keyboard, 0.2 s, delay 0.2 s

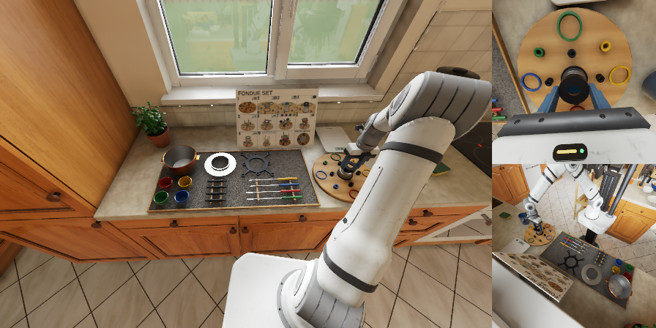R 467 604 521, -1 100 1, 100 1 5, 57. Base. Camera 687, 0 75 66, 100 0 0

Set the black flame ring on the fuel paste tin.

> f6 x10
